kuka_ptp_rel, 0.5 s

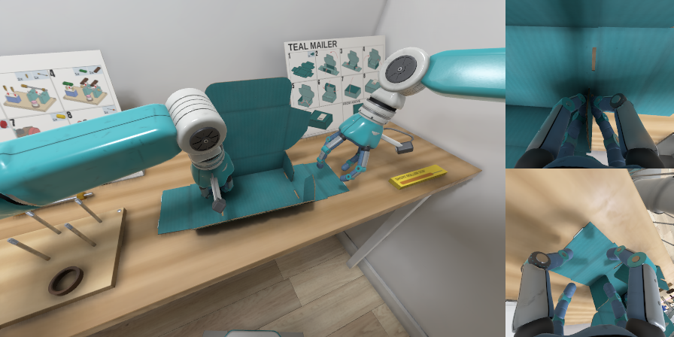R joints 49 37 -57 71 83 -72 -74, 487 -193 873, -10 34 -94, -27 90 35, 67, tips 0 -40 123, 40 0 123, 0 40 123, -40 0 123. L joints 35 16 -54 87 22 -86 32, 445 87 839, 29 2 -96, -85 47 -25, 0, tips 0 7 120, 6 0 123, 0 -6 122, -10 0 123. Torso joints 570. Base. Head 1 43. Camera 157 1 1169, 73 1 -68, 1 -100 0

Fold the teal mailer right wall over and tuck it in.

R: PTP_REL {A1 -0.53, A2 -1.09, A3 -0.19, A4 -2.50, A5 -0.23, A6 0.96, A7 -1.84}
R: GRIP(66.9)
L: GRIP(0.0)
